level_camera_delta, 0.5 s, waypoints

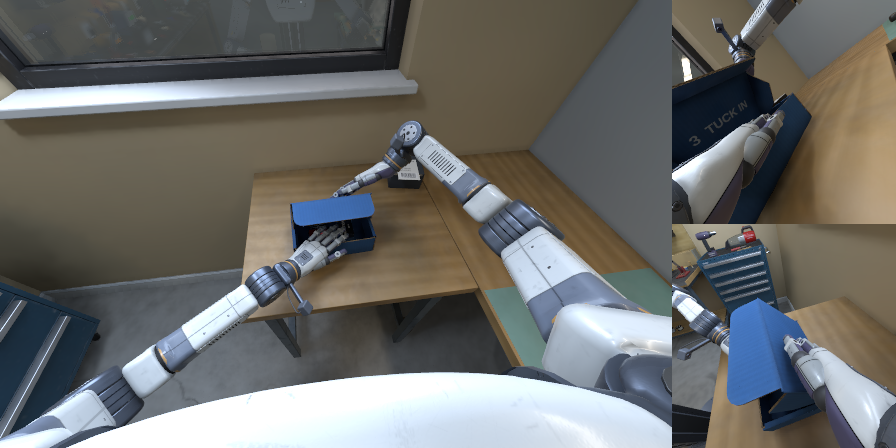R 80 503 443, -9 73 -68, -90 23 37, 30, tips 55 104 75, 27 143 97, 5 154 101, -17 145 97, -40 125 83. L -27 636 357, 32 86 39, -59 51 -63, 29, tips 55 -104 74, 26 -142 98, 4 -153 102, -18 -145 97, -40 -122 85. Base. Head -7 52. Camera 1502, 0 79 62, 100 0 0

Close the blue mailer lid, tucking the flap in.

R472563528522514511499i500500500m500499502r500500500l500500500 L499509498498500502497i503506507m500501501l500500499 B500500500
